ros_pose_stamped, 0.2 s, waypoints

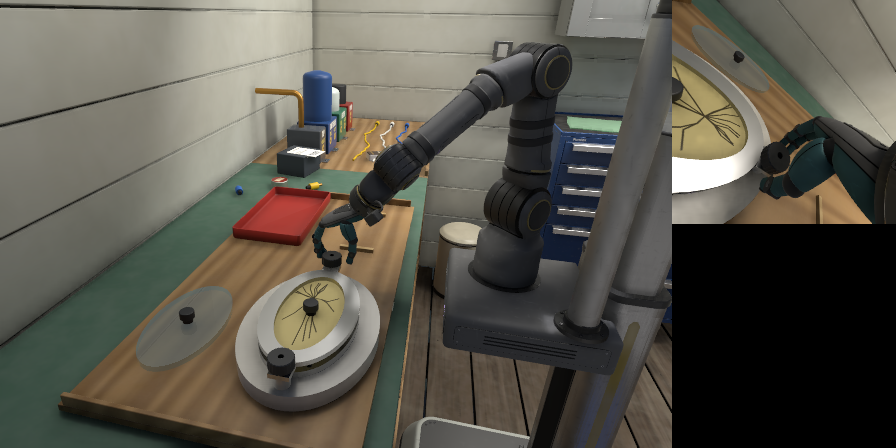R 394 171 95, 0 0 -100, 98 -19 0, 46, tips 13 11 105, 17 71 106, 4 67 105. Base. Camera 214 905 516, 22 -88 -42, -97 -25 1
pose: {position: {x: 0.3937, y: 0.1713, z: 0.0953}, orientation: {x: -0.772, y: -0.636, z: 0.002, w: 0.001}}
gripper: {position: 0.0456}
thumb: {thumb_x: 0.0128, thumb_y: 0.0109, thumb_z: 0.1047}
index: {index_x: 0.0172, index_y: 0.0709, index_z: 0.1057}
middle: {middle_x: 0.0036, middle_y: 0.0672, middle_z: 0.1049}
base: {forward: 0.0000, left: 0.0000, turn_left: 0.000}

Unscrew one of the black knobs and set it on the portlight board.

pose: {position: {x: 0.3674, y: 0.2077, z: 0.0961}, orientation: {x: -0.770, y: -0.638, z: -0.002, w: 0.001}}
gripper: {position: 0.0441}
thumb: {thumb_x: 0.0123, thumb_y: 0.0104, thumb_z: 0.1047}
index: {index_x: 0.0180, index_y: 0.0685, index_z: 0.1058}
middle: {middle_x: 0.0036, middle_y: 0.0676, middle_z: 0.1049}
base: {forward: 0.0001, left: 0.0001, turn_left: 0.000}
